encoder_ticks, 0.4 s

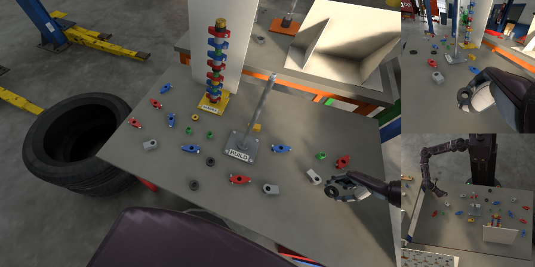R joints 66 78 -96 92 139 -49 -51, 381 -285 816, -34 36 -87, 73 68 0, 16, tips 13 19 104, 12 59 105, 5 37 54, -8 34 48, -18 34 44. Torso joints 629. Base. Head 24 59. Camera 112 25 1335, 47 22 -85, 41 -91 0
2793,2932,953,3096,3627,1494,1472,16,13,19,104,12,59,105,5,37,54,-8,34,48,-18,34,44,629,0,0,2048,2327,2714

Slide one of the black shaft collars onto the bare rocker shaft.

2938,2936,967,3214,3486,1540,1820,1,16,41,98,16,38,98,5,38,53,-8,34,48,-18,34,43,629,0,0,2048,2327,2714
